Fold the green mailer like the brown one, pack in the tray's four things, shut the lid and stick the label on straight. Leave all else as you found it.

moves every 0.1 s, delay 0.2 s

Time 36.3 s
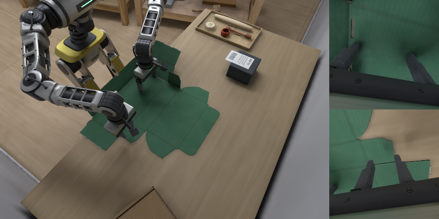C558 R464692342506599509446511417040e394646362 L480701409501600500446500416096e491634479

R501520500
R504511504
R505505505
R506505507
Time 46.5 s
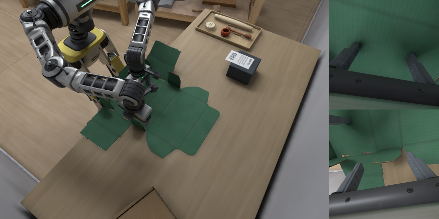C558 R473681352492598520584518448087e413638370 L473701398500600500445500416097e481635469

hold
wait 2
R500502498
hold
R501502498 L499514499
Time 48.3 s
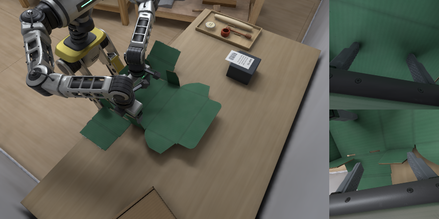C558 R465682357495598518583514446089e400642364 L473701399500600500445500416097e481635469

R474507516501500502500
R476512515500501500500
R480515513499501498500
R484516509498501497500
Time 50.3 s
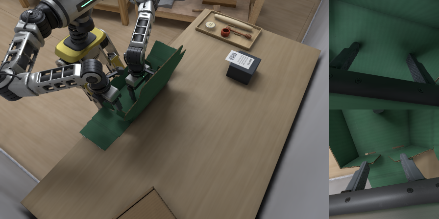C558 R449683368509599510583499444055e374642359 L473701399500600500445500417097e481636469

R498517499
R498516499501500502493
hold
R498514499501499502493
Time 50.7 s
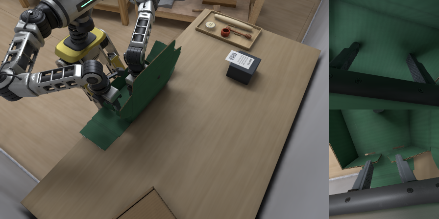C558 R449684368509599510583498444038e374642359 L473701398500600500445500417097e481636469

hold
R498512499500500502495
hold
R498511500
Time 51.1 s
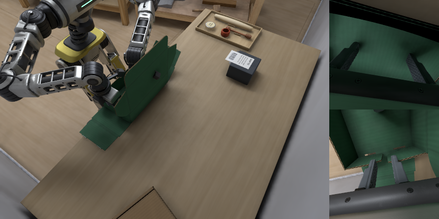C558 R449685368509599510583498444029e373643359 L473701398500600500445500417097e481636469

hold
hold
R499510500501499502505 L500502499500500501460
R499509500 L500489499500500501460
L500468499500500500460
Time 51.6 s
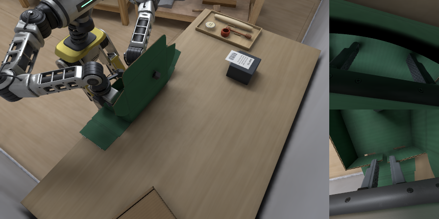C558 R449686368509599509583498444023e373643359 L473701398500600500445500417097e481636469

R498510500 L501450500500500500487
L503445504499500500500
L506447511498500501500
L513459524496500503500
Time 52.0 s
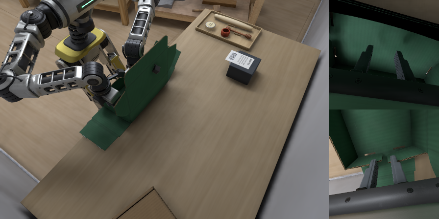C558 R449685368508599510583498444026e373643359 L473689398500600500445500417044e481629470

L520472536494500505500
L524484544493500506500
L525490547493500506500e535496560
L526493547493500506500
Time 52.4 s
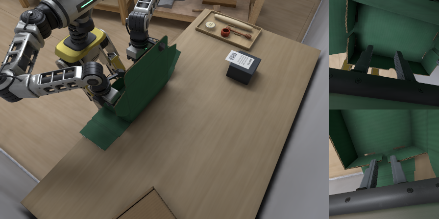C558 R449685368508599510583498444026e373643359 L478671408496600494445493417044e491620483

L526493548493500506500
L526493548493500506500
L526493547492500506500
L526495547492500505500
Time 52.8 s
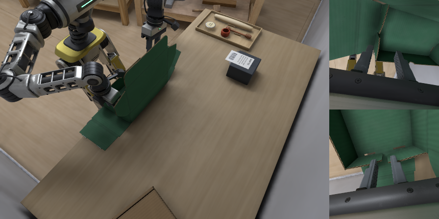C558 R449685368508599510583498444026e373643359 L488666429488598482446479419044e504620509

L526498547493501505500
L525510543493501506500
R499510500501500502500 L524525537492500506500e492520550
L518537527493500506500
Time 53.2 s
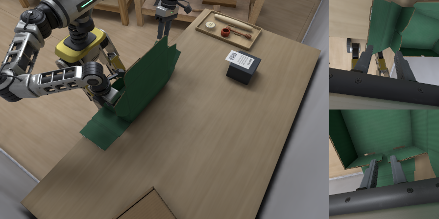C558 R449685368508599510583498444026e373643359 L498664447482594472448466422044e506626536

L512542516494500505500
L502542502496500503500
L495536492497500502500
L489522483497500502500
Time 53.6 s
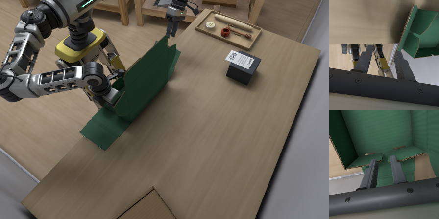C558 R449685368508599510583499444026e373643359 L506677462473588460451452427044e503635553

L488509481497500502500
L492502486
hold
L500500499
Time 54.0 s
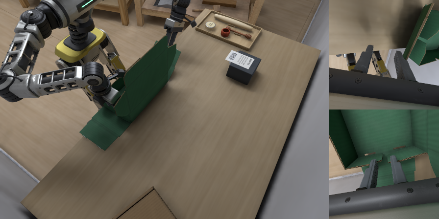C558 R449685368508599510583499444026e373643359 L503687456470585456452447430044e504640551

hold
hold
hold
L495494490499500501500
L488487480497500503500
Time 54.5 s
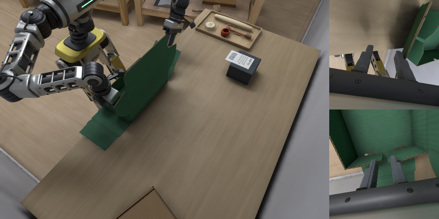C558 R449685368508599510583499444026e373643359 L502687455470585456453447430044e504640550

L482482469495500504500
L480482462495499504500e507494474
L480487457495499503500
L482493457496500503500
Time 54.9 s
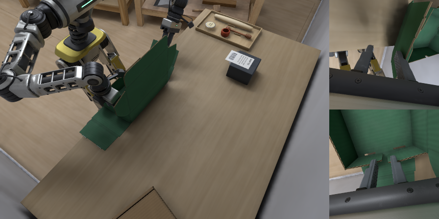C558 R449685368508599510583499444026e373643359 L498681449468582452454442432043e505640546

R499510500 L483499462497500502500
L483506468
L485512475501499499500
L488517480504499497500
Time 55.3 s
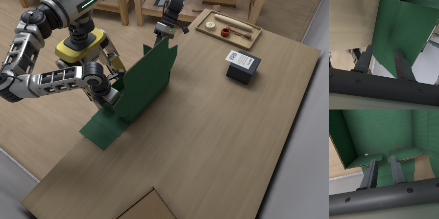C558 R449685368508599510583499444026e373643359 L490677432464577447457436436044e507639533

L492518486508500495500
L496517491511500493500
L499514495512500492500
L500511497512500492500
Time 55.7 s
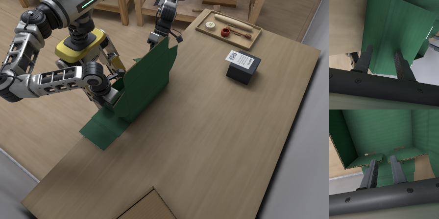C558 R449685368508599510583499444026e373643359 L485682424467581451455441433044e508639523

L500509498511500492500
L500509499512500492500e495485479
L500509499512500492500
L500510499512500493500
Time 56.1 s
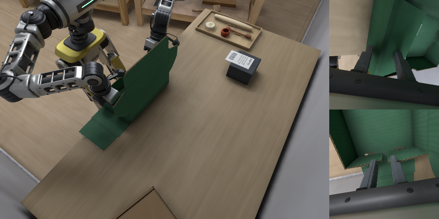C558 R449685368508599510583499444026e373643359 L484686422477591465449458425044e506634513

L500511499512500493500
L500512499512500492500
L501513499512500492500
L502515501511500493500
